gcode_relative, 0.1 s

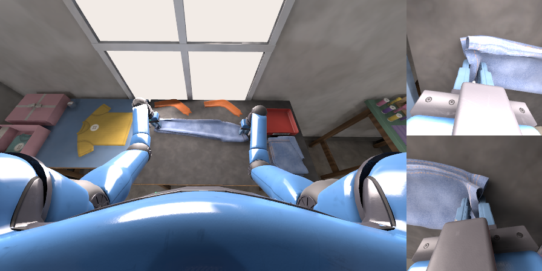R 541 -266 16, 0 15 -99, -1 -99 -15, 20. L 597 314 15, 0 -15 -99, 0 -99 15, 21. Base. Head 0 62. Camera 93 0 815, 47 0 -88, 0 -100 0

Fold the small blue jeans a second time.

T1 G91 G1 X-0.1 Y1.4 Z0.1 A1.0 B-0.2 C0.0 S13.7
T2 G91 G1 X-0.4 Y-0.8 Z0.0 A-0.9 B0.2 C0.0 S13.8
